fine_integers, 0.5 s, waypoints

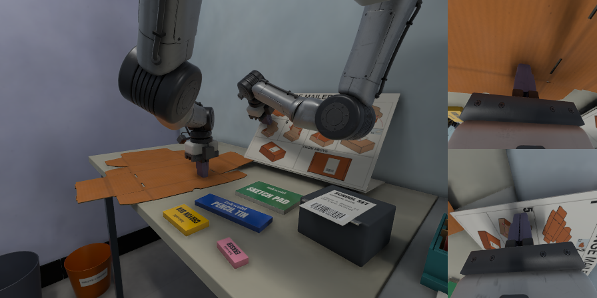R 438 -357 166, 11 -68 -73, -7 -74 67, 0. L 469 -67 16, 2 -4 -100, -11 -99 3, 0. Base. Camera -85 368 260, 70 -67 -23, -69 -72 1
43834,-35677,16558,23915,-312,1596,0,46935,-6711,1557,31021,-1759,306,0,0,0,0

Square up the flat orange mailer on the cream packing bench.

43444,-36349,15567,23940,-231,1686,500,46167,-4020,-342,31340,-1706,3,500,5,-1,-2
